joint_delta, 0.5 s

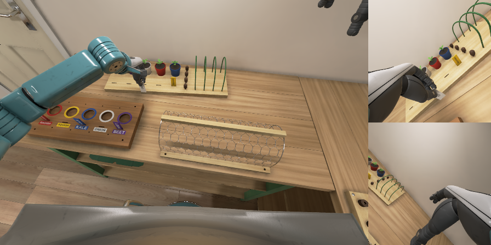R joints 81 47 -29 107 61 -113 35, 502 -308 388, 0 0 -100, 100 0 0, 96, tips 15 -12 123, 21 106 124, 4 106 125. L joints 62 36 -61 94 35 -71 48, 593 187 100, 3 0 -100, -100 6 -3, 0, tips 15 -40 125, 23 -55 125, 6 -55 125. Torso joints 322. Base. Head 2 58. Camera 132 2 543, 53 1 -85, 3 -100 0

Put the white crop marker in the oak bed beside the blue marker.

R500500500501500500500500 L390744532747520557545500t501495498i500502499m500502499 B500500500
